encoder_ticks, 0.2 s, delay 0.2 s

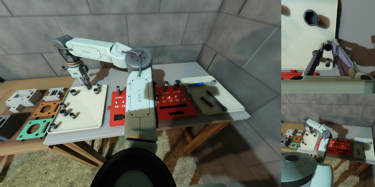R joints 16 108 -92 80 -72 91 -24, 751 249 35, 0 0 -100, 100 -2 0, 24. Torso joints 579. Base. Camera 235 -13 459, 68 -11 -73, -16 -99 0
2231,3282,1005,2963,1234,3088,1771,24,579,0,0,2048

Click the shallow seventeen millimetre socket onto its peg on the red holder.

2231,3287,1010,2958,1238,3095,1769,0,579,0,0,2048
